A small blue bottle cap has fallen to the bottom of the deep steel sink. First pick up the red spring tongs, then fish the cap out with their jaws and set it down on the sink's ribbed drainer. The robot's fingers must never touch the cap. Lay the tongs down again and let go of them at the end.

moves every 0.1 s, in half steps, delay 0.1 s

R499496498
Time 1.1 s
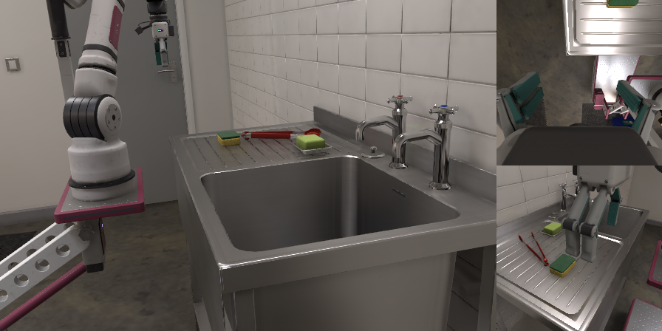C515 R424522679501600499523499403120e410456593

R513502495
R534512489500500500494
R562522484
R586528482502500499495
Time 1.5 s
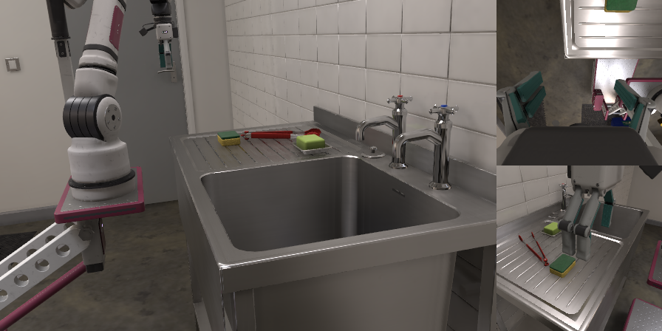C515 R429525678501600499523499403114e412457593

R598534479502502499500
R600536478502504499496
R602538477500508500500
R604538477500514500496
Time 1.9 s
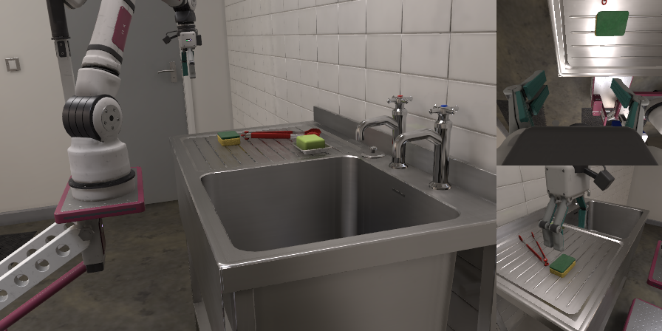C515 R450533674500600500521500402106e419458593

R602538477502520499500
R598540479502522499495
R598542480499520498500
R600546480499520496496
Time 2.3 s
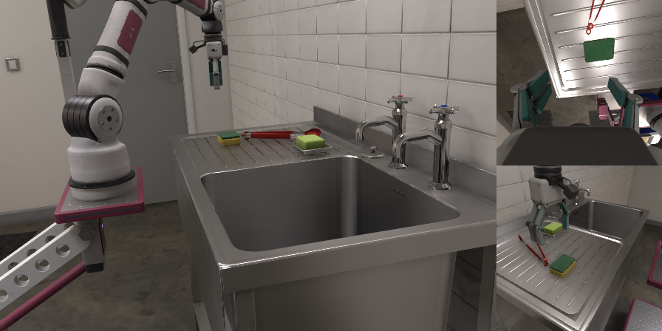C515 R473542670500600500507500400097e428462595

R596548479501520496500
R596550479501522496495
R594554480500522494500
R588560481500520494494
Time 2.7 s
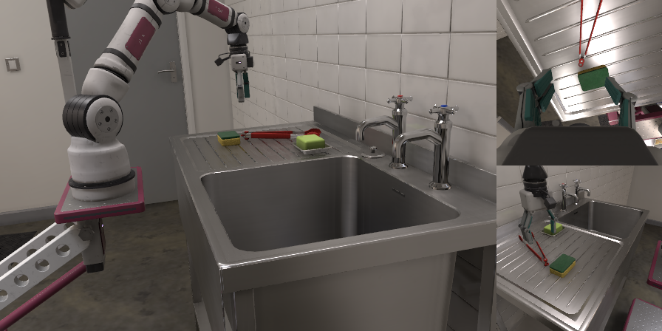C515 R494554666502600499491499400089e438470599

R582566483500518494500
R575570485500514494497
R557562487501508496500
R539550490
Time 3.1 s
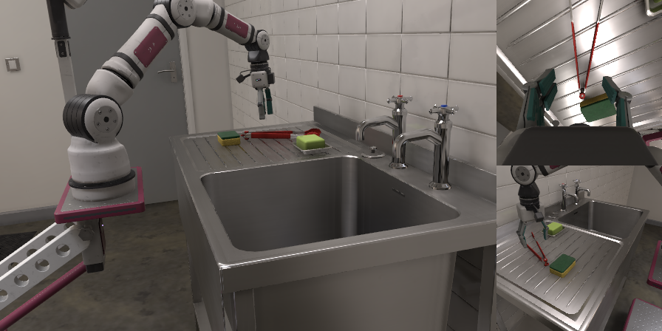C515 R512569663506600498479500402080e448480604

R519528495501502498500
R505510497
R498496499499500498500
R498494499
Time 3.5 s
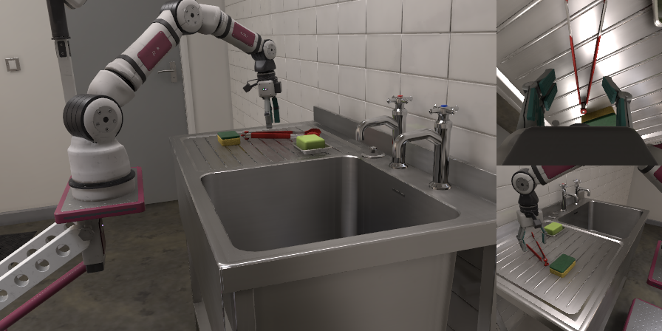C515 R516575662506600499478500403080e452484605

R498496499500500500489
R510500491499500496500
R526504481497498490480
R531516477499498488500
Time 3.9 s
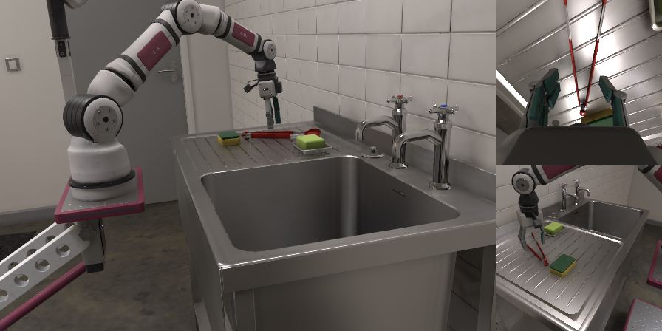C515 R517576661509600498478500402065e452484605

R530530482500500492500
R522534488
R509528494
R501516498
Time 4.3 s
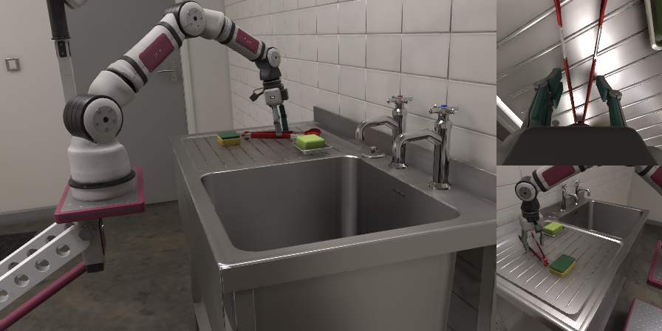C515 R523582658513599497478500402060e454487606

hold
hold
hold
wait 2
R497492497
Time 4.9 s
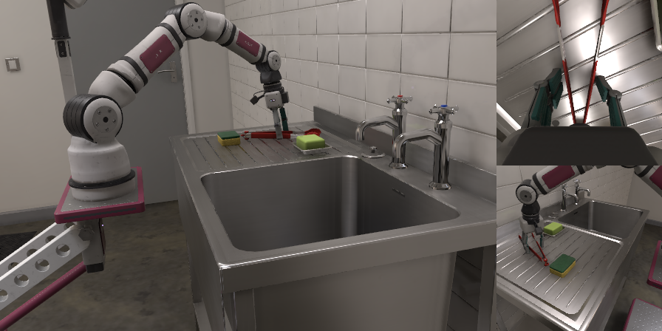C515 R523584658513599497478500402060e455488606

hold
hold
hold
R499496498500500500460
R499494498500500500460
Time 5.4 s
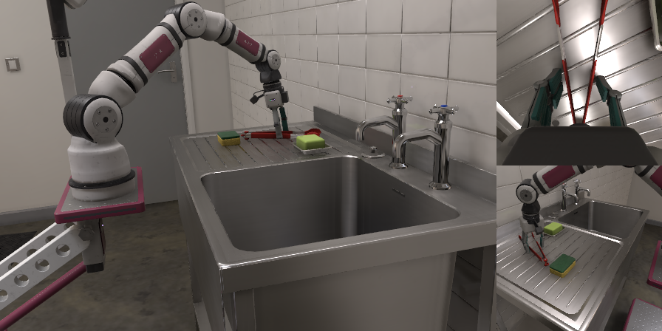C515 R523584658513599497478500402060e455487606

R499494496500500500460
R497496497500500500490
R498496499500500500490
R498496499500500500490
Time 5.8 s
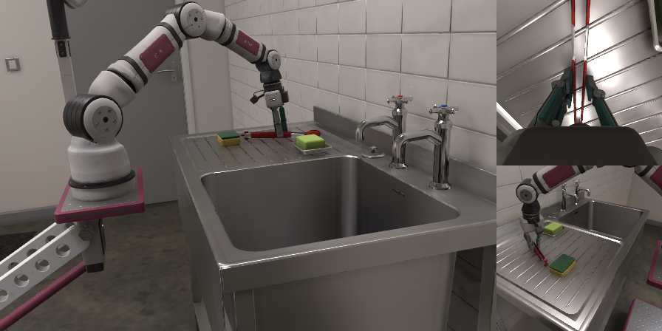C515 R523584658513599497479500402028e455487606

R499496498500500500490
R499496498500500500490
R499496498500500500490
R499496498500500500490
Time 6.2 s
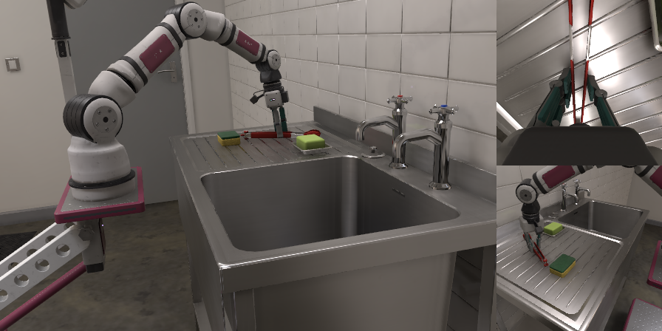C515 R523584658513599497479500402025e455488606

R499494498500500500491
R499494498499500498491
R498494499501500498494
R498496499502500499494
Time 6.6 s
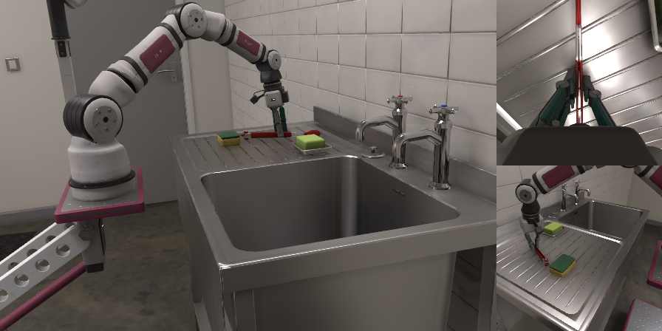C515 R523584658514599497479500402012e455488606

R500488494500500500494
R504468484
R510446468
R515430448
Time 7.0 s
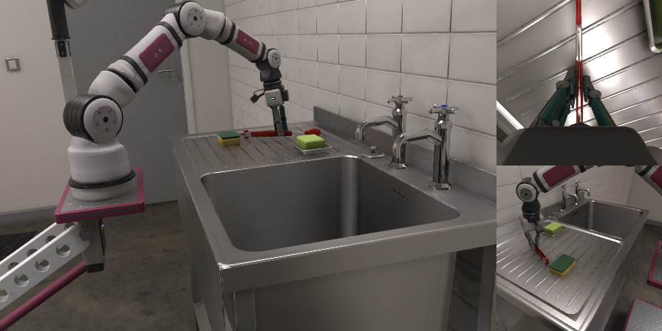C515 R524581657514599497479500402011e454486605

R519424431
R517430417
R515444407500496500500
R513454401500494500500
